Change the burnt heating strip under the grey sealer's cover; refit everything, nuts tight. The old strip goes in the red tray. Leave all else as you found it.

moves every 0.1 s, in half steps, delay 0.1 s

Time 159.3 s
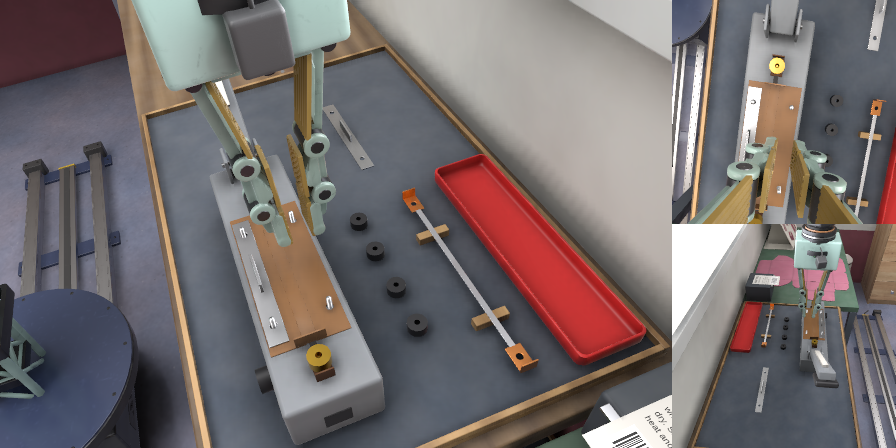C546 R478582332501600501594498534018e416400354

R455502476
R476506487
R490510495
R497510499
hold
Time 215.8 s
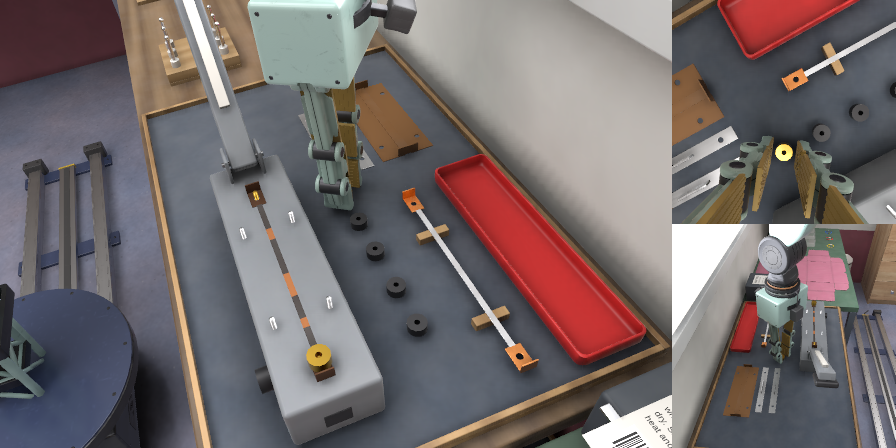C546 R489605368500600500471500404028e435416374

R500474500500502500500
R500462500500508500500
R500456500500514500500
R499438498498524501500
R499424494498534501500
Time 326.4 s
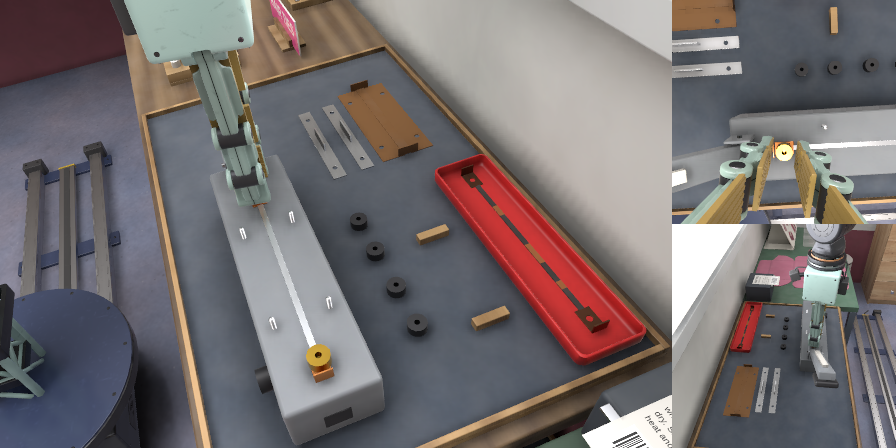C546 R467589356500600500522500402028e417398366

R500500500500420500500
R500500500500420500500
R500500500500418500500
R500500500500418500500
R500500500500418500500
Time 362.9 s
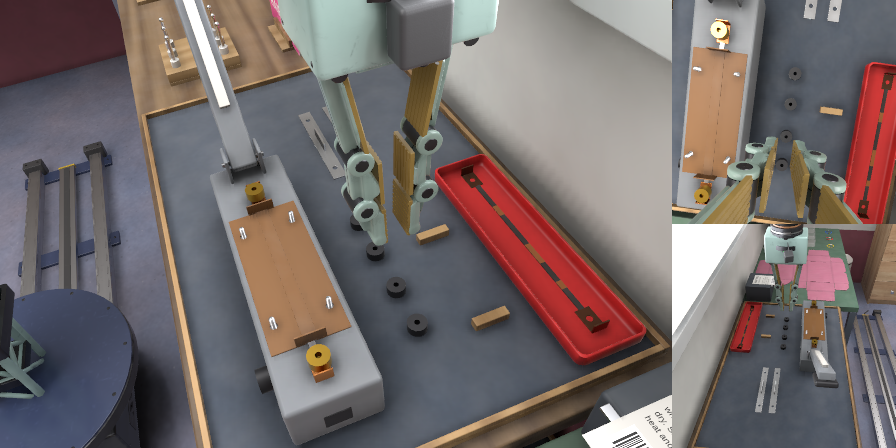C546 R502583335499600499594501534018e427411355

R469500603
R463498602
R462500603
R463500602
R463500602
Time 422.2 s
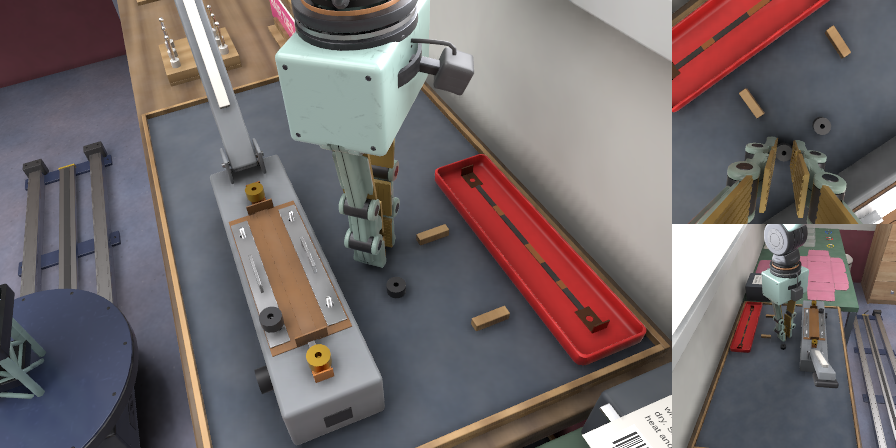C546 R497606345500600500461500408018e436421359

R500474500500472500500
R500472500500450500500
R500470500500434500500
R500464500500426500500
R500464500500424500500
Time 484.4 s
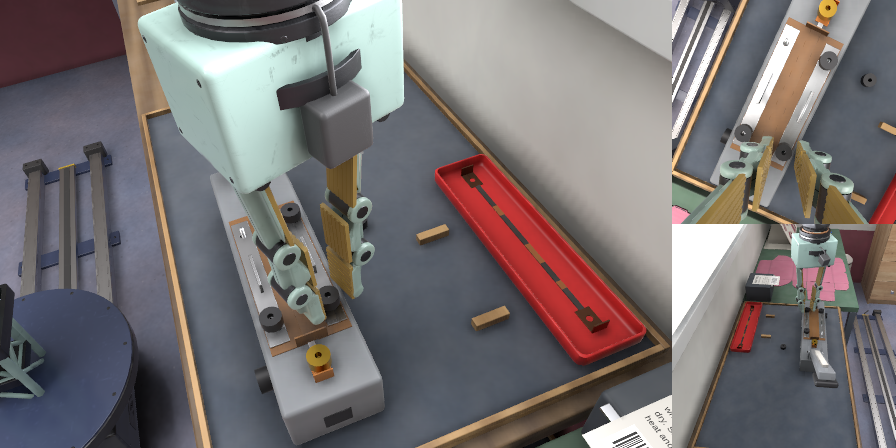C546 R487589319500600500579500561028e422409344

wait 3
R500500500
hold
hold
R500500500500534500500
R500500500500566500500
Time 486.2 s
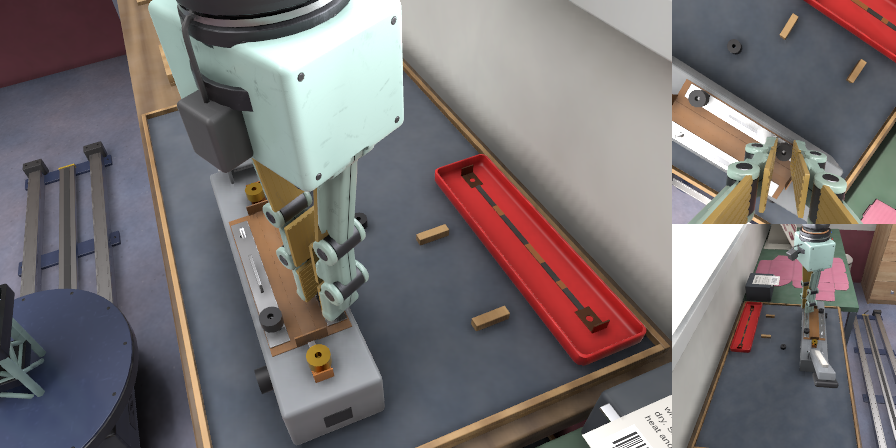C546 R487589319500600500565500424018e422409344

R500500500500582500500
R500500500500582500500
R500500500500582500500
R500500500500582500500
R500500500500580500500
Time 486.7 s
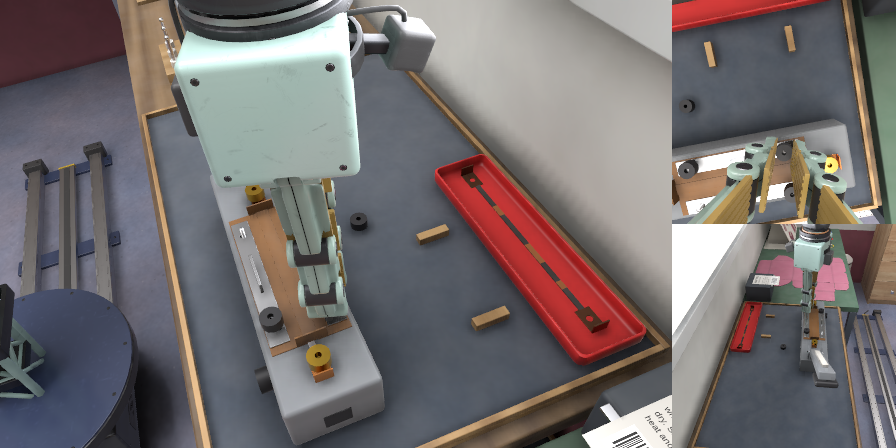C546 R487589319500600500494500400018e422409345

R500500500500580500500
R500500500500582500500
R500500500500582500500
R500500500500582500500
R500500500500582500500
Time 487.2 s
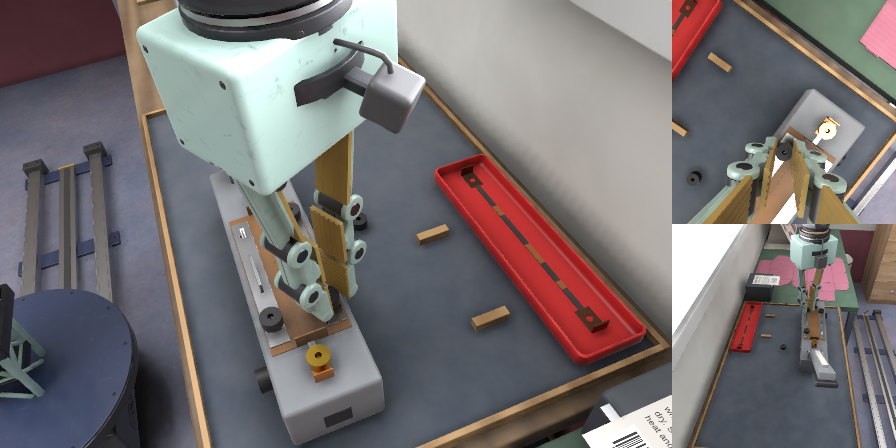C546 R487589319500600500427500431018e422409345

R500500500500580500500
R500500500500580500500
R500500500500582500500
R500500500500582500500
R500500500500582500500
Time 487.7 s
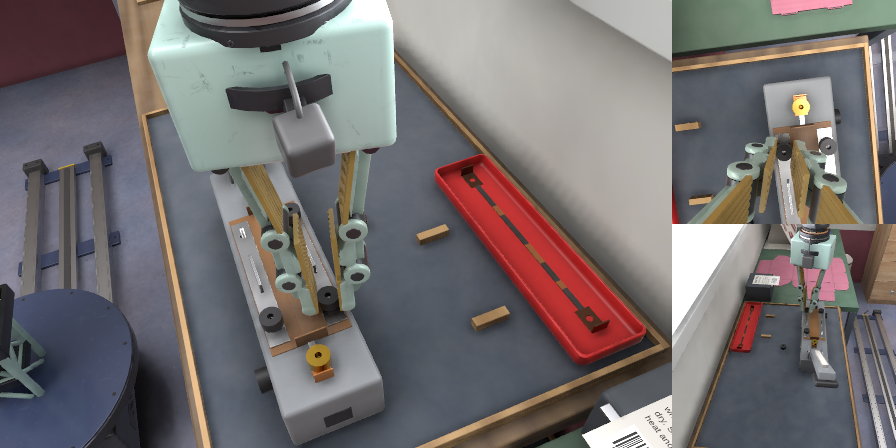C546 R487589319500600500400500500018e422409345

R500500500500582500500
R500500500500582500500
R500500500500580500500
R500500500500580500500
R500500500500582500500
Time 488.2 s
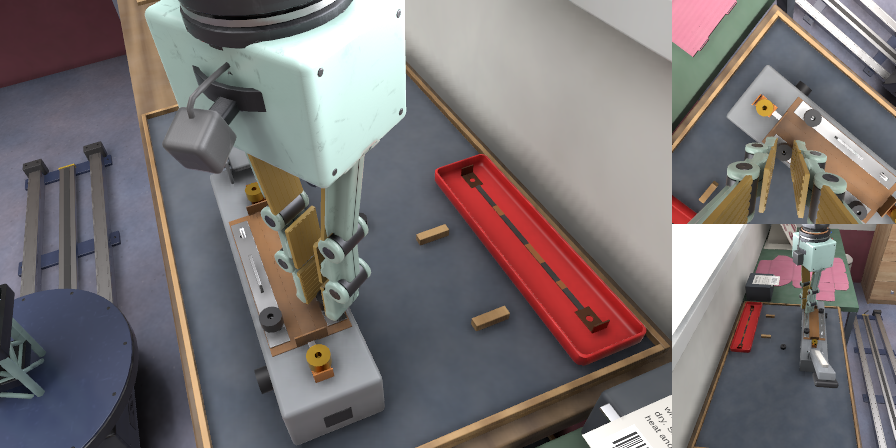C546 R487589319500600500427500568018e422409345

R500500500500582500500
R500500500500582500500
R500500500500582500500
R500500500500580500510
R500500500500560500509
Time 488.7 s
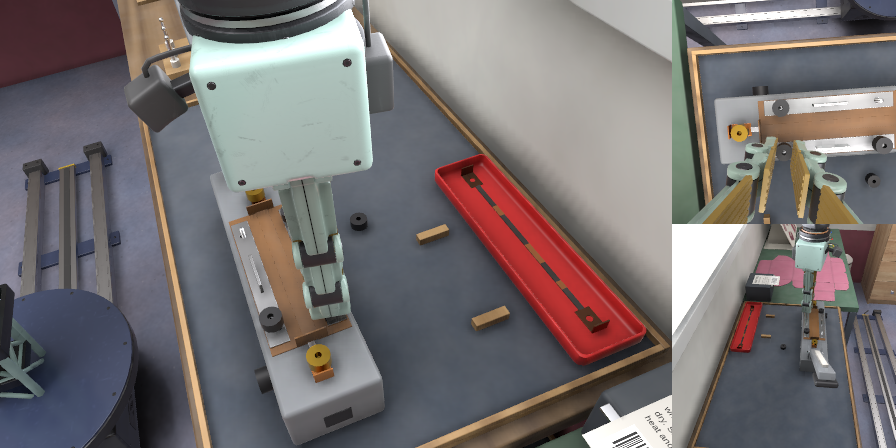C546 R487589319500600500494500600018e422409344

R500500500500528500500
hold
hold
R500500500500478500500
R500500500500446500500
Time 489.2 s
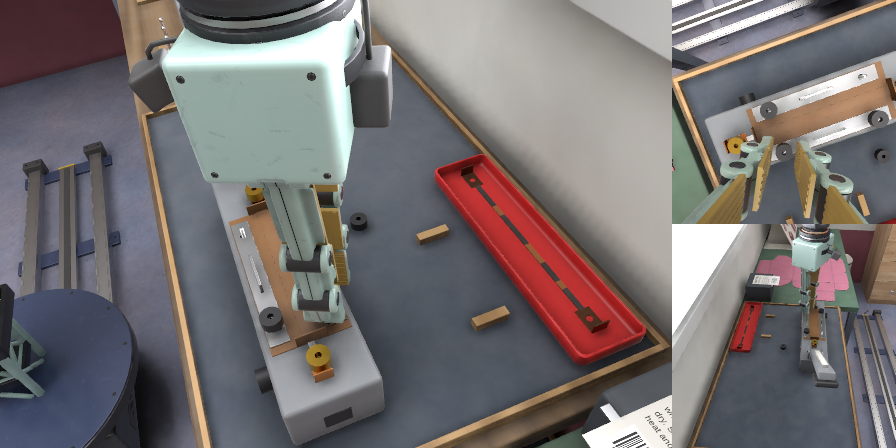C546 R487589319500600500512500599027e422409344

R500500500500424500500
R500500500500418500500
R500500500500418500500
R500500500500418500500
R500500500500418500500
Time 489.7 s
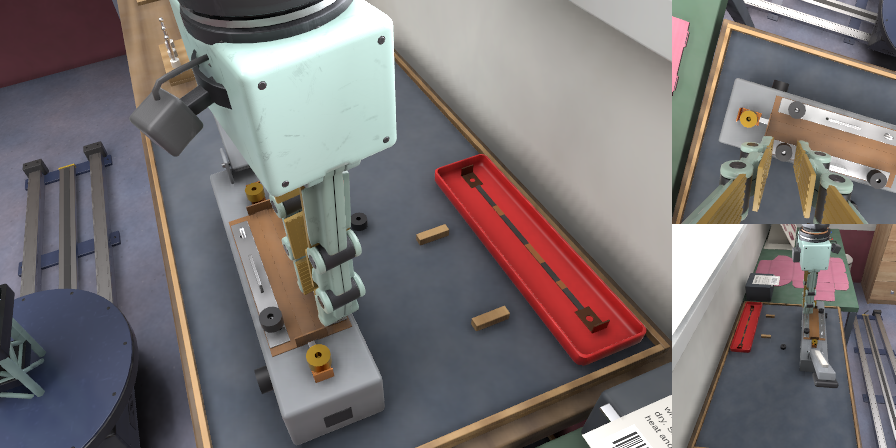C546 R487589319500600500446500584027e422409344

R500502500500420500500
R500500500500420500500
R500500500500418500500
R500500500500418500500
R500500500500420500500
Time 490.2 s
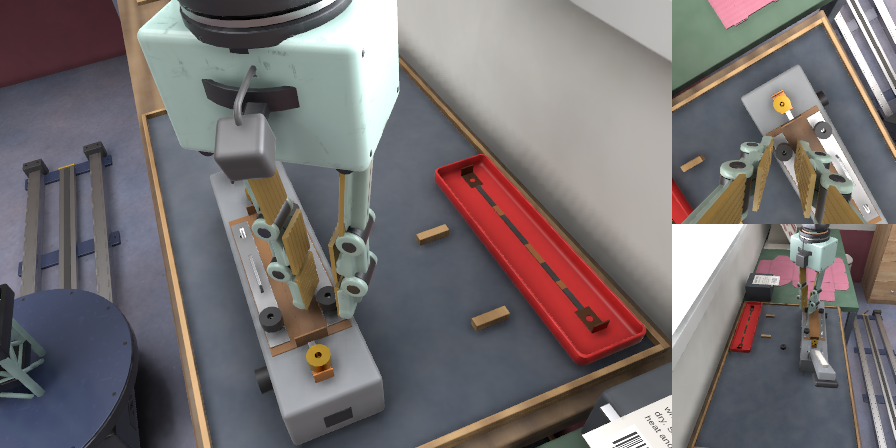C546 R487589319500600500403500524027e422409345

R500500500500420500500
R500500500500418500500
R500500500500418500500
R500500500500418500500
R500500500500418500500
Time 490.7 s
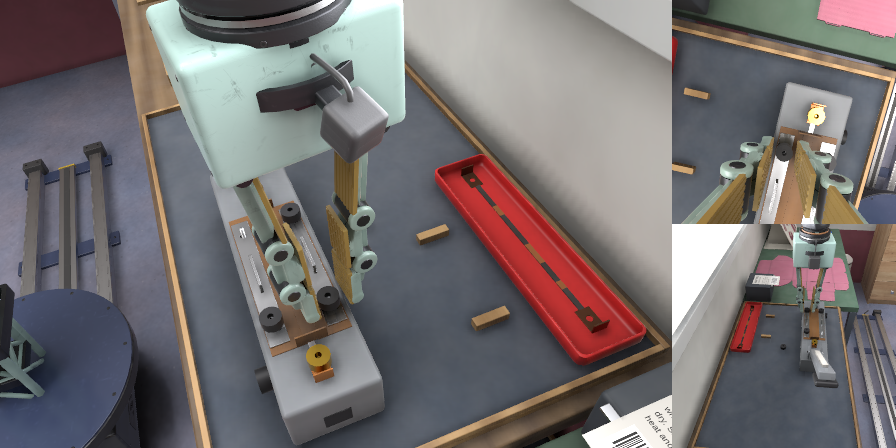C546 R487589319500600500413500451027e422409345

R500500500500418500500
R500500500500420500500
R502500499500420500500
R500502500500422500500
R500500500500446500500
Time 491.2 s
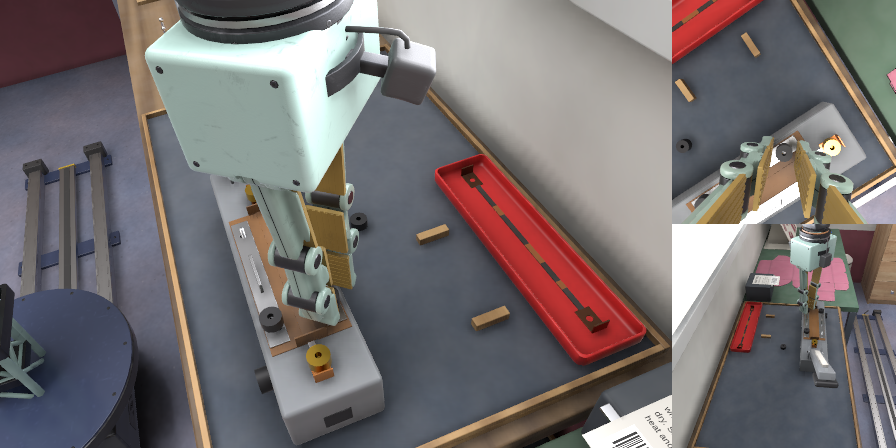C546 R487589319500600500470500405027e422409344

R500498500500476500500
hold
R500500500500502500473
hold
hold
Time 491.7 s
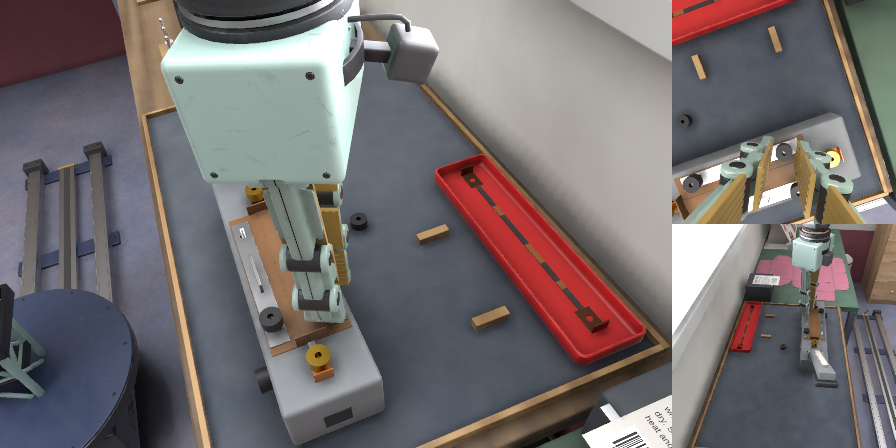C546 R487589319500600500486500401027e422409344

hold
hold
hold
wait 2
R500500500500534500500
R500500500500568500500
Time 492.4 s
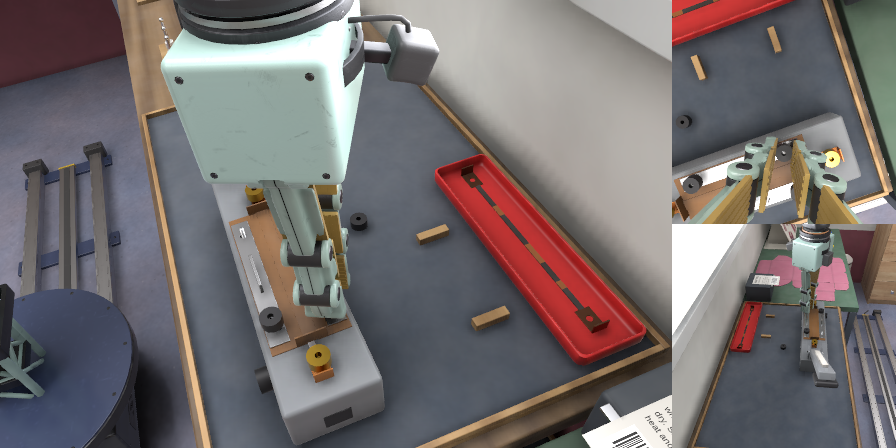C546 R487589319500600500484500401018e422409344

R500500500500582500500
R500500500500582500500
R500500500500582500500
R500500500500584500500
R500500500500584500500
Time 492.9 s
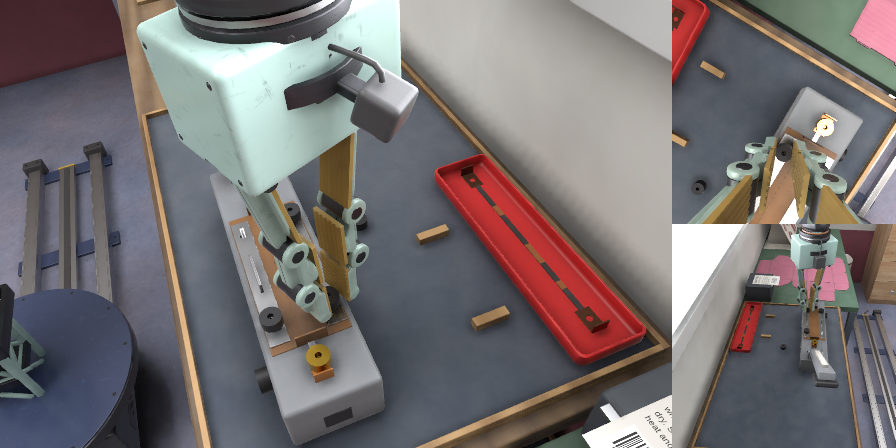C546 R487589318500600500421500439018e422409344

R500500500500584500500
R500500500500582500500
R500500500502582499500
R500500500502584499500
R500500500500584500500
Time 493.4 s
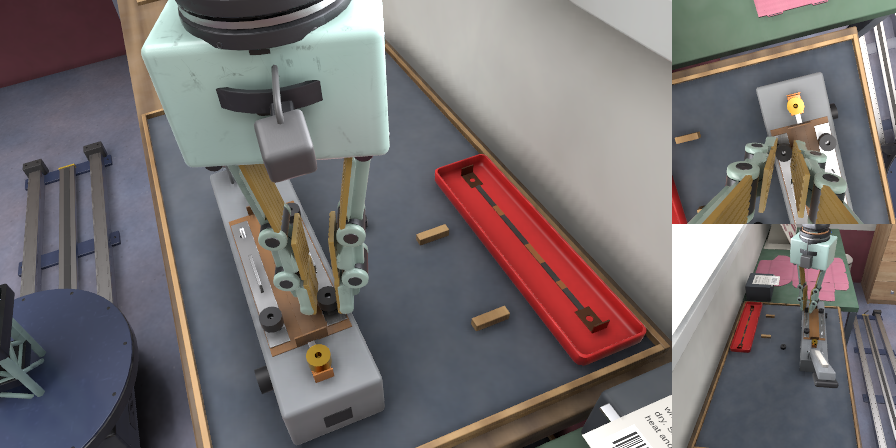C546 R487589318500600500401500511018e422409344

R501500502500582500500
R501500502500582500500
R500500500502578499500
R500500500502572499500
R500500500500568500500
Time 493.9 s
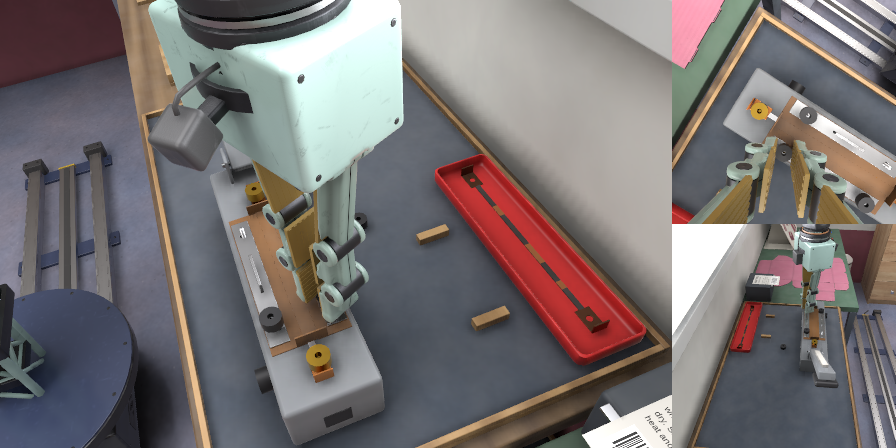C546 R487589318500600500435500576018e422409344

R501500502500566500500
R501500502500566500500
R500500500502566499500
R502500499502550499500
R502500499500526500500
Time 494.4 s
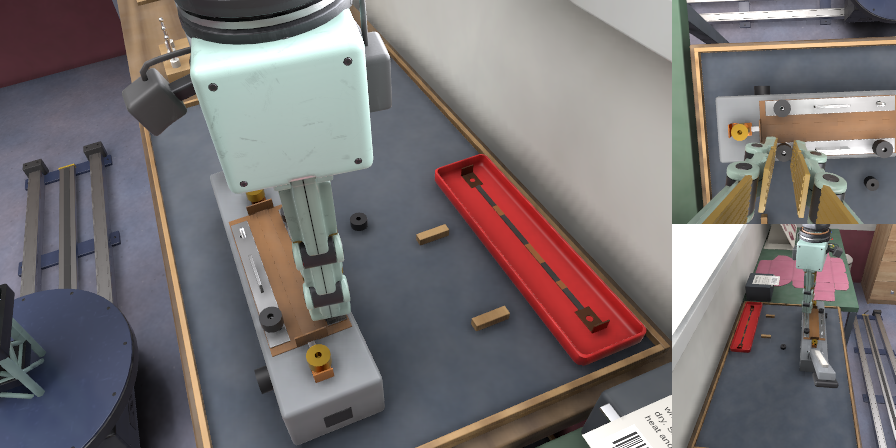C546 R487589319500600500488500599019e422409344

hold
R500500500
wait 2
R500500500500500500510
R500500500500500500508
hold
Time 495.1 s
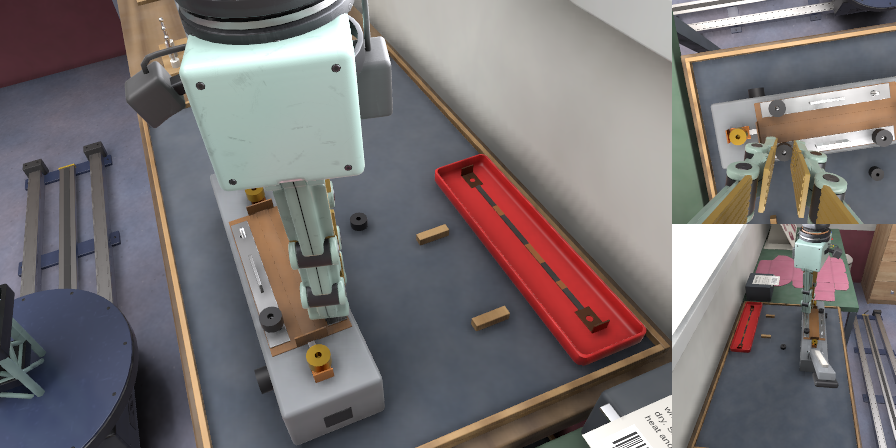C546 R487589319500600500494500600019e422409344

hold
hold
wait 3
R500488500
R500476500500498500500
R500472500500488500500
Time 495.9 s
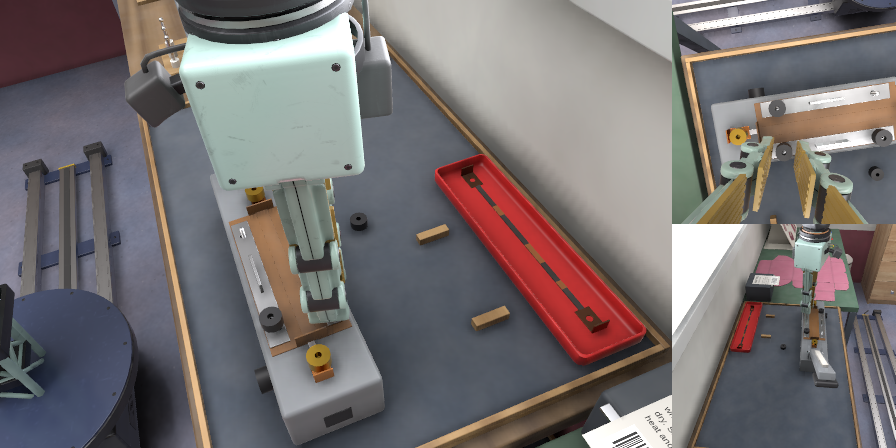C546 R487588319500600500494500600027e421409345

R500478504500474500507
R503486517500458500500
R505492532500446500500
R508498544500434500500
R507500550500428500500
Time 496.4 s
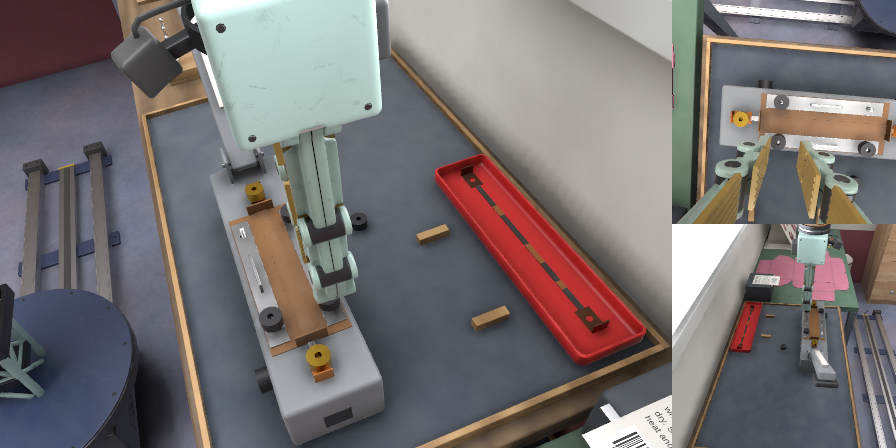C546 R487583322501600500466500594034e419405348

R509498553500426500500
R511500552500426500500
R511500552501426502500
R509500553501424502500
R509500553502424499500
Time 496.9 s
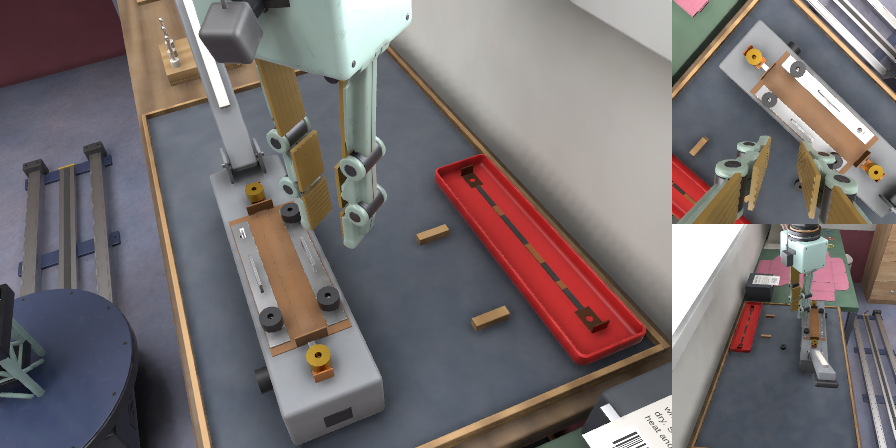C546 R490583336500600499414500552034e421404356

R509500553502426499500
R508500551502426499500
R508502551501424502500
R507508547501424502500
R508514540502426499500
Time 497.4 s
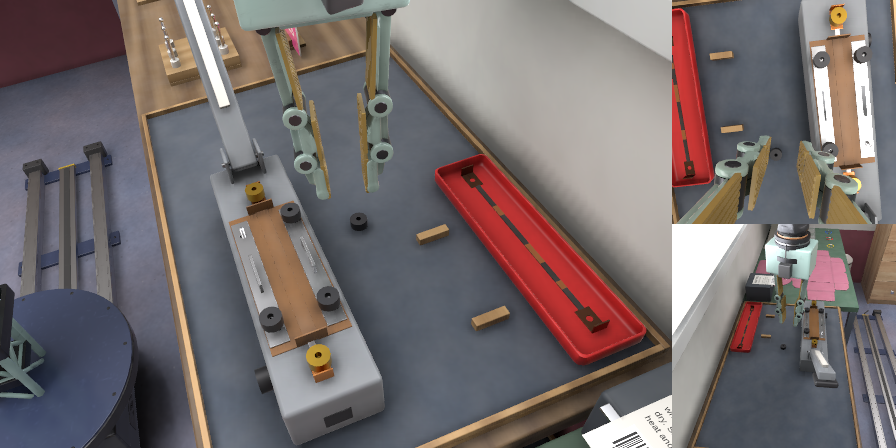C546 R492583349500600500401500484034e423404365

R505526527502426499500
R502532520502426499500
R502544511500426500500
R499546503500428500500
R500544500502440499500
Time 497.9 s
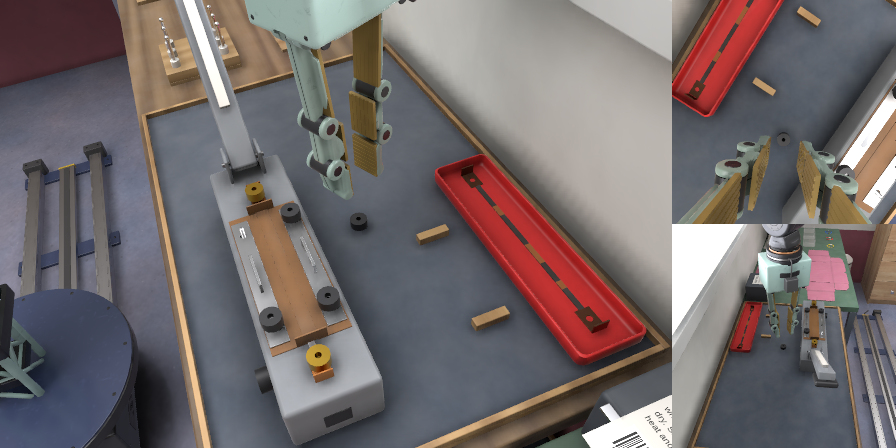C546 R493590356500600500434500425034e428408369

R500536500502454499500
R500524500500472500500
R500518500500488500500
R500508500
hold
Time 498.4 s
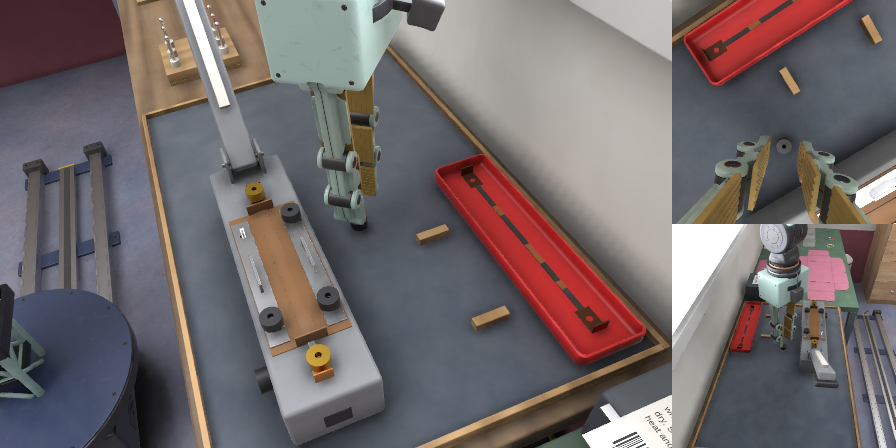C546 R493599357500600500466500406034e433414367

hold
hold
hold
R500514500
R500526500
R502532499
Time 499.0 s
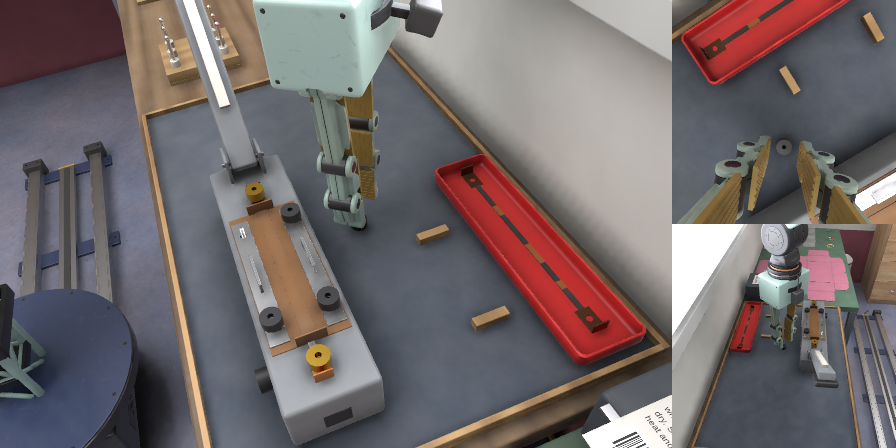C546 R493601357500600500466500406034e433415367

R500526500
R500516500
hold
hold
R500498500500500500466
